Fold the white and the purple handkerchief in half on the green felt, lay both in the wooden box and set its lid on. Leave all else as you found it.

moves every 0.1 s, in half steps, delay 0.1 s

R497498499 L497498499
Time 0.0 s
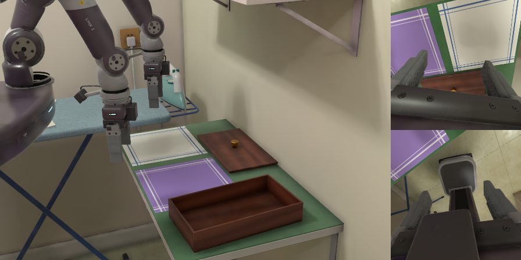C523 R452623512501600499496499400094e419507495 L467622596500600500505500600094e428508583

B502501505
B506505517
B512511534
B517515549
B520519560
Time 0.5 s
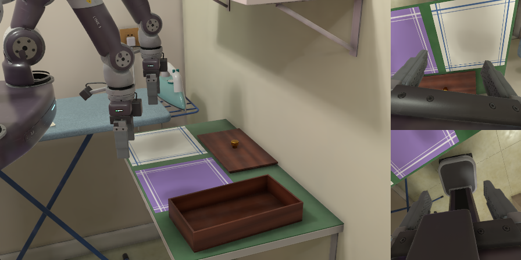C523 R457623523501600500505500400094e426507504 L464621608500600500495500600094e427508593

R502500504 B522521566
B523521567
B521520563
B518517555
B514513543
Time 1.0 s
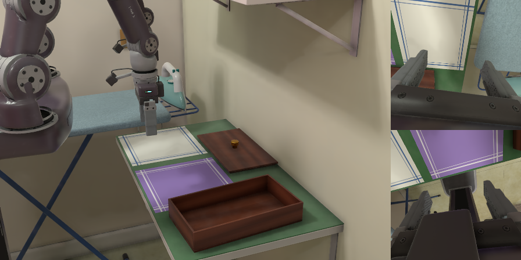C523 R466623557501600499528499404094e440507530 L453622641500600500472500596094e419508616

B509508527
B504503511
hold
hold
hold
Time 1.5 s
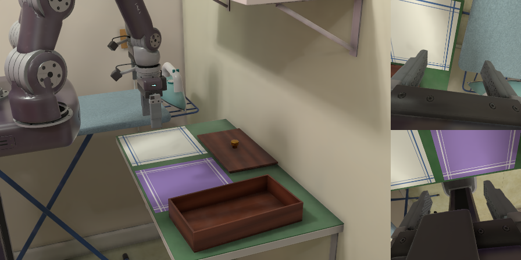C523 R466623562501600500533500406094e442507535 L449621646500600500467500595094e417507620

hold
hold
hold
hold
L498498496
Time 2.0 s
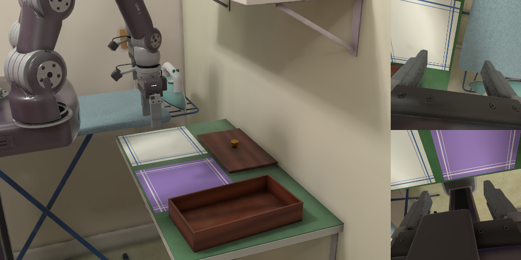C523 R467623563501600500533499406094e442507535 L449622647500600500467500595094e418508621

R499502503500494500500 L500502496500506500500
R501508508501486502494 L502508495500514500494
R502514514503478501500 L503514497500522500500
R502520519502472499495 L504518494500528500495
R504522523500468500500 L505522491500532500500
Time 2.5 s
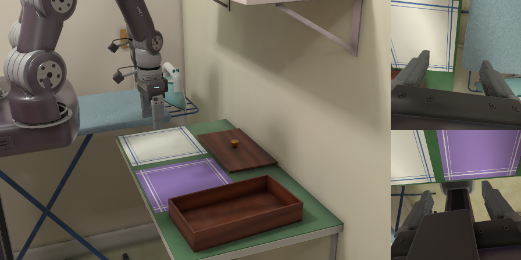C523 R467626566500600500547500412083e444510538 L450625646500600500482500598083e420510621

R504522524500466500496 L506522493502534499496
R503522525502464499500 L506524493502536499500
R503524525502464499495 L506522493499536498495
R503524525502464499500 L505522491500536500500
R502522523500464500495 L505524491500534500495
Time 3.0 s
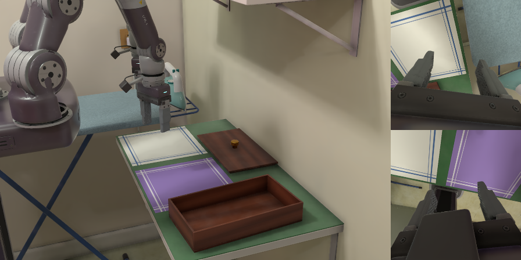C523 R468633574500600500573500432074e446517545 L452632645500600500516500599074e424514623

R504522523500464500500 L507524490500534500500
R504522524502464499496 L505524491500536500496
R504522524502466499500 L506522493501536497500
R504522524502466499495 L506522493501534497495
R503524525502464499500 L506522493500534500500
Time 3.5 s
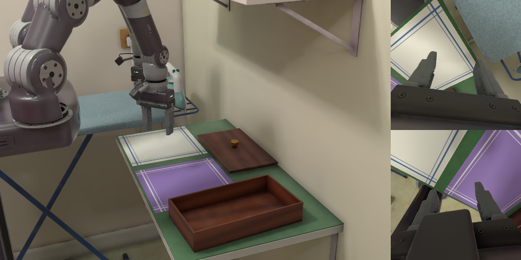C523 R470639581500600500592500460060e448524551 L454639643500600500547500588060e428519624

R503524525502464499495 L507524490500536500495
R504522524500466500500 L507524490500536500500
R504522524500466500496 L505522491502534499496
R504522524502464499500 L506522493502534499500
R502522523502464499495 L506522493500536500495
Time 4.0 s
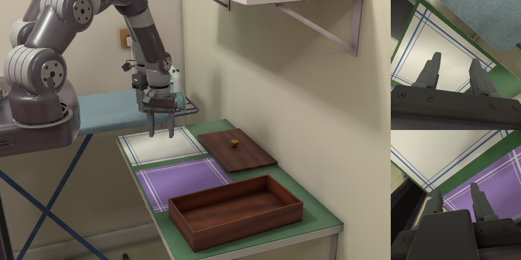C523 R471646589500600500600500493051e449532557 L456646642500600500574500568051e432524625

R502524523502464499500 L505524491500536500500
R504524524502464499496 L506524493501534497496
R504522524502466499500 L506524493500534500500
R503524521502470499500 L505524491500532500500
R502532514502476499500 L504532494502524499500
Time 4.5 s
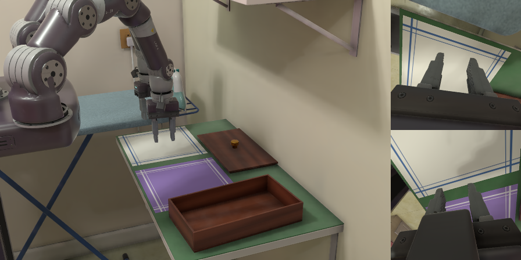C523 R472653596500600500597500526042e450540561 L458653640500600500592500540042e436531626

R501540511500484500500 L502540495502516499500
R500542504500492500500 L501542497500508500500
R500536500502498499497 L499536498499502498497
R499520498502500499497 L498520496499500498497
hold
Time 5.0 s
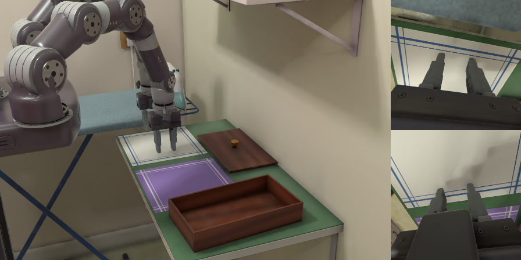C523 R473663598500600500594500533039e451549564 L458663640500600500594500533039e439539628

hold
L499496498
hold
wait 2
R498498496
R498496495 L498496496
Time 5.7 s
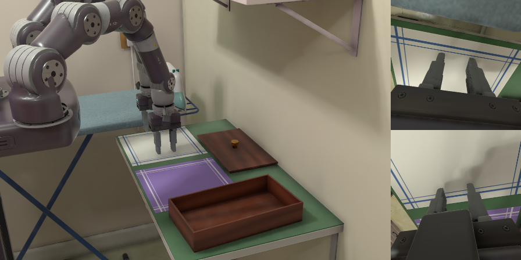C523 R473663598500600500594500533039e451549564 L458663640500600500594500533039e439539628

hold
L498496496
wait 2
R499500498 L499500498
R504506498 L498510501
R510512498 L499518503501500502500
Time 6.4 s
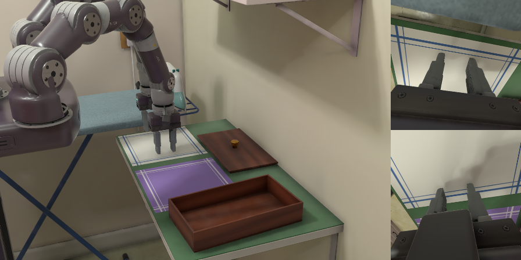C523 R473663597500600500594500533039e452549564 L458663640500600500594500533039e439540628

R508512499500502500500 L499520503
R504512498 L500516500
R502510499 L500512500
R499508498 L497508499
R498506496 L497506497
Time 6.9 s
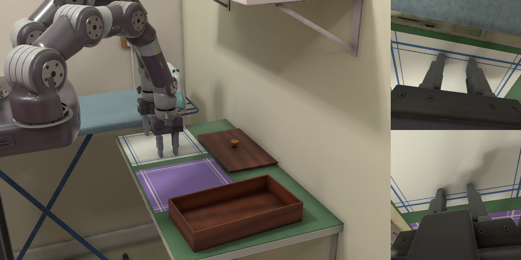C523 R474666597500600500595500532039e453552564 L458668641499600500594501533039e441544629

R498506496500500500493 L498506496500500500493
R497506497 L497506497
R494504496501500502490 L494504496500500500490
R494506496501500502490 L494504496500500500490
R493506494498500501490 L494504496500500500490
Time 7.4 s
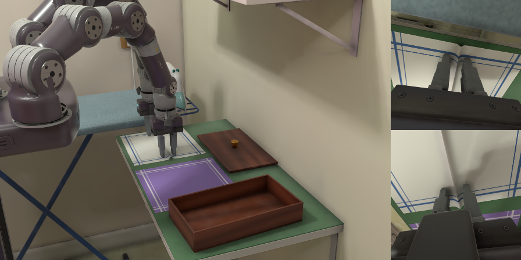C523 R474666597501600501595499532023e453552564 L458668641500600500594500533022e440544629

R491504495 L491504495500500500490
R490504493499500503492 L492504497500500500496
R490504493 L491504495
R490506493500500500495 L492504497501500502495
L491502495
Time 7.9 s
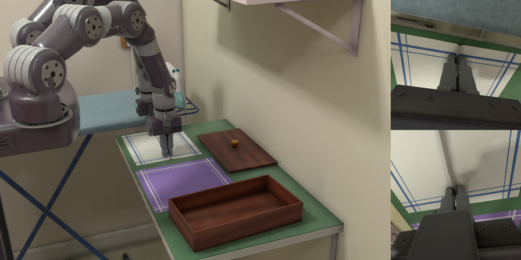C523 R473666597500600500595499532002e452552564 L457668640500600500594500533002e440543629

R490506493 L491502495
R490506493499500503500
hold
hold
R496488495 L497486497498500501500
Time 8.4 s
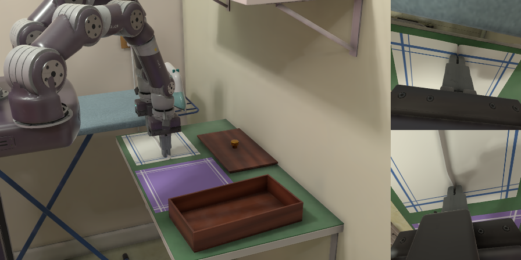C523 R473666597501600500595499532002e452552564 L456668640500600501594500533002e440543629

R498468496499500503500 L499466498
R507442501 L506442499
R511430499 L512428501
R517422503 L517422503
R524420509 L522420505
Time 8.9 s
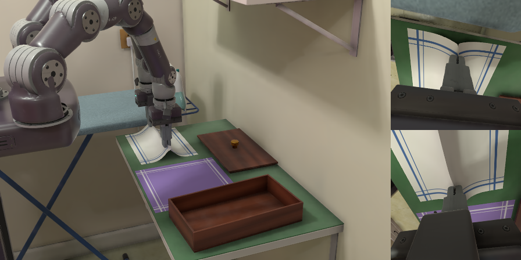C523 R474654597500600500595500532002e451541561 L458655641500600500594500533002e436531626

R531422510 L530420508
R534428511499498503500 L533426509
R526444508 L527442507
R515462504500500500500 L516462501
R491488495 L491488495
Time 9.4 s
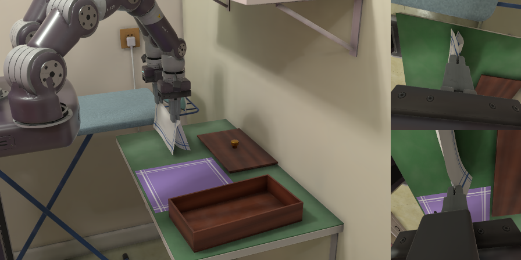C523 R482636600499600499594501533002e452533558 L465637643500600500594500533002e432521622

R468512488 L468512488
R454530481 L455530483
R449538479 L450540481
R449544479 L448546482
R451546480 L450546483
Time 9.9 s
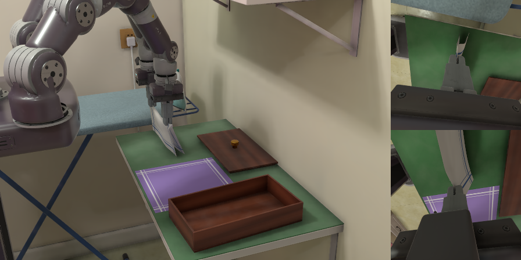C523 R472642597499600500595501533002e448533559 L456643640500600500594500533002e431523624

R453548480 L453548484
R454550481500500500500 L455550483
R457550482 L458550484
R459548483 L458550484
R461546482 L462546484
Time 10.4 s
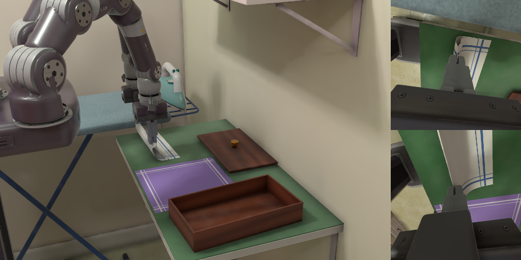C523 R460656593499600500594501533002e444539563 L444657636500600500594500533002e433532628

R465542485 L465540485
R469532485 L468532488
R475520489 L474522492
R483510492 L481510493
R489502494500500500512 L489502494500500500512
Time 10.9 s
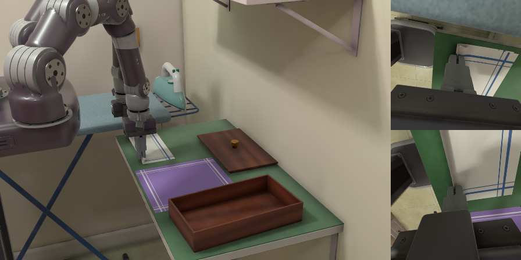C523 R452665590499600500594501533002e442544565 L436667633500600500594500533002e433539631

R489498494 L490498493
R489498494500500500512 L488498492500500500517
R486498493 L486498493
R486498493 L487498495
R491498495 L489498496
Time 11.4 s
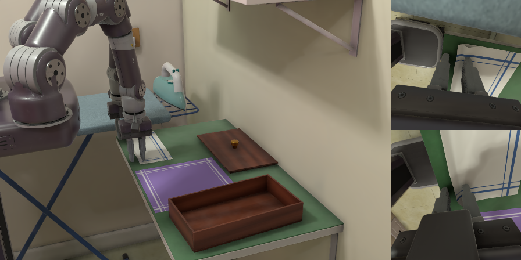C523 R449665589499600500594501533025e440543566 L433667632500600499594500533025e432539631

hold
hold
hold
R499480498499500498500 L499478498
R498460496 L500458496
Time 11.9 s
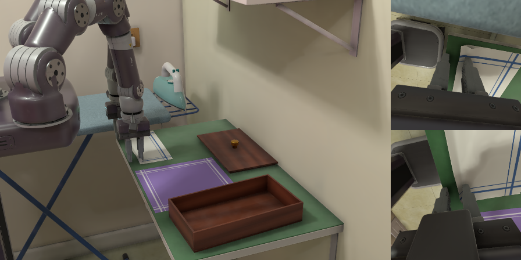C523 R449664589499600499594501533025e439542565 L432665632500600499594500533025e431538631

R503450488 L508448488
R515452475500500500503 L517452475501500502503
R535466456 L536468453
R552484435500500500503 L553484432
R561494422 L565494422
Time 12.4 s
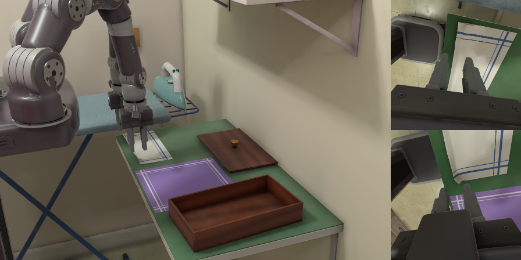C523 R456654579499600500594501533029e444532558 L439656623499600500594501533028e435528619

R564498418500500500503 L567498417500502500505
R562500419 L566496419
R557498423 L564496424
R538498448 L546496446
R516500477 L521496477
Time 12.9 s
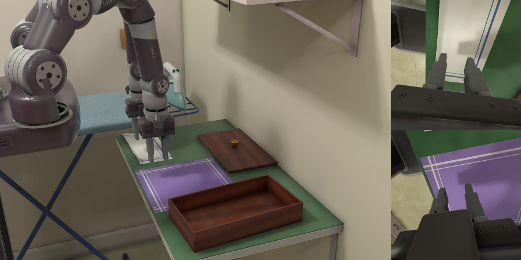C523 R471654560499600500594501533032e457531546 L455656603499600500595501532033e445529601

hold
R496498502499500498500
hold
R508500488500500500503 L509500487502500499503
R530500460 L532500459
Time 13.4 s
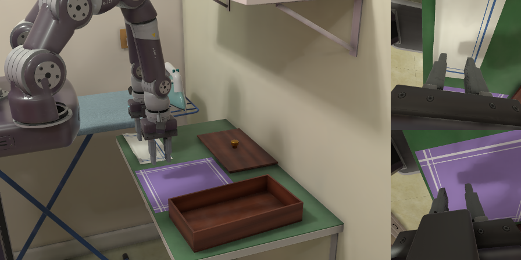C523 R472654559500600500595501533035e458531545 L457655602499600500595501532036e445529600

R548498436 L550498436
R559498422 L561498422
R564498418501500497504 L565498416499500498504
R564500418 L565500416
R559502422 L560502420
